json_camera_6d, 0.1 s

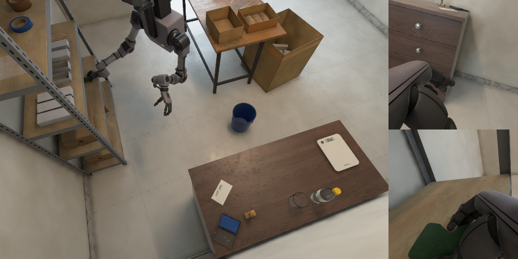R -1013 -492 2026, -71 57 41, -45 -82 36, 40, tips 15 17 125, 23 71 125, 5 72 127, -11 40 64, -27 38 59. L -252 -149 1570, -50 76 41, -73 -63 27, 96, tips 15 12 123, 26 -105 124, 5 -106 125, -16 -106 122, -40 -102 103. Base. Camera 2093, -1 -45 -89
{"right": {"position": [-1.013, -0.492, 2.026], "rotation": [-0.544, -0.075, -0.836, -0.446, -0.818, 0.363], "gripper": 0.040, "thumb": [0.015, 0.017, 0.125], "index": [0.023, 0.071, 0.125], "middle": [0.005, 0.072, 0.127], "ring": [-0.011, 0.040, 0.064], "little": [-0.027, 0.038, 0.059]}, "left": {"position": [-0.252, -0.149, 1.570], "rotation": [-0.465, 0.162, -0.871, -0.728, -0.629, 0.272], "gripper": 0.096, "thumb": [0.015, 0.012, 0.123], "index": [0.026, -0.105, 0.124], "middle": [0.005, -0.106, 0.125], "ring": [-0.016, -0.106, 0.122], "little": [-0.040, -0.102, 0.103]}, "base": [0.000, 0.000, 0.000]}

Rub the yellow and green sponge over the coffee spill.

{"right": {"position": [-1.013, -0.475, 2.017], "rotation": [-0.544, -0.076, -0.836, -0.446, -0.817, 0.365], "gripper": 0.025, "thumb": [0.015, 0.024, 0.124], "index": [0.023, 0.068, 0.125], "middle": [0.005, 0.067, 0.125], "ring": [-0.011, 0.040, 0.064], "little": [-0.027, 0.038, 0.058]}, "left": {"position": [-0.252, -0.149, 1.570], "rotation": [-0.465, 0.161, -0.870, -0.728, -0.630, 0.272], "gripper": 0.096, "thumb": [0.015, 0.012, 0.123], "index": [0.026, -0.105, 0.124], "middle": [0.005, -0.106, 0.125], "ring": [-0.016, -0.106, 0.122], "little": [-0.040, -0.102, 0.103]}, "base": [0.000, 0.000, 0.000]}
